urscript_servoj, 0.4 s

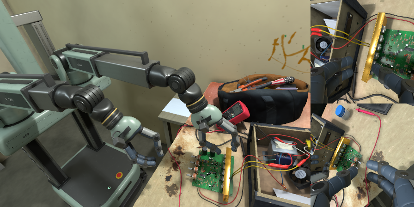R joints -8 92 79 1 -52 146, 701 -75 882, 64 10 -76, -54 -64 -55, 15, tips 0 -16 145, 12 15 146, -12 15 146. L joints -7 90 261 0 -56 26, 861 65 847, 56 -7 -83, -80 -34 -50, 31, tips 0 25 145, 12 -24 146, -12 -23 146. Torso joints 537. Camera 933 -313 1288, -52 64 -56, 83 53 -17
servoj([-0.1400, 1.6123, 0.079, 0.0157, -0.9036, 2.5435]) # right
rq_move(225) # right
set_thumb([0.000, -0.016, 0.145]) # right
set_index([0.012, 0.015, 0.146]) # right
set_middle([-0.012, 0.015, 0.146]) # right
servoj([-0.1284, 1.5755, 0.261, 0.0020, -0.9806, 0.4497]) # left
rq_move(192) # left
set_thumb([0.000, 0.025, 0.145]) # left
set_index([0.012, -0.024, 0.146]) # left
set_middle([-0.012, -0.023, 0.146]) # left
set_torso([0.537])

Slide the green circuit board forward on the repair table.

set_thumb([0.000, -0.017, 0.146]) # right
set_middle([-0.012, 0.016, 0.147]) # right
servoj([-0.1338, 1.5717, 0.263, 0.0062, -0.9776, 0.4079]) # left
rq_move(186) # left
set_thumb([0.000, 0.026, 0.146]) # left
set_index([0.012, -0.025, 0.147]) # left
set_middle([-0.012, -0.024, 0.147]) # left
